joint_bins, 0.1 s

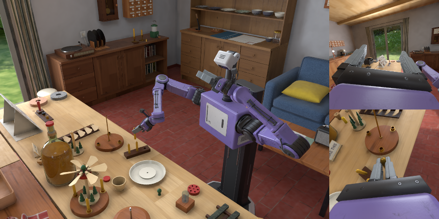R joints 117 57 55 124 10 113 78, 525 -331 872, 53 -57 -63, -73 -68 0, 13. L joints 152 78 86 133 93 14 22, 329 96 1369, 47 -81 34, -78 -56 -27, 94. Torso joints 624. Base. Camera 1132 1113 1852, -44 -77 -47, -86 50 -1

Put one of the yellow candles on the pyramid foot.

123 125 132 111 134 115 125 23 128 128 128 128 127 128 129 255 128 128 128 128
